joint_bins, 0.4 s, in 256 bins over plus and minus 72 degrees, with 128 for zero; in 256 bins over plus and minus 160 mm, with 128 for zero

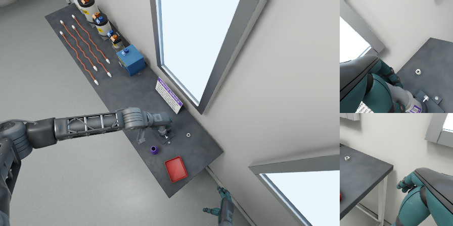R joints -56 21 -14 112 -50 -19 102, 178 -200 68, 17 38 -91, 91 -42 0, 96, tips 15 -12 123, 21 106 124, 4 106 125, -13 107 122. L joints 35 49 -76 105 40 -35 10, 425 112 158, 2 1 -100, -60 80 -1, 24, tips 13 -23 124, 24 -62 125, 7 -63 125, -10 -43 56. Torso joints 555. Base. Camera 214 15 934, 35 10 -93, 27 -96 0

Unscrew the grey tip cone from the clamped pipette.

128 128 128 128 128 128 128 255 128 128 128 128 128 128 128 128 128 128 128 128 95 109 156 135 65 83 205 25 129 127 127 128 128 128 128 128 128 128 128 128 128 128 128 128
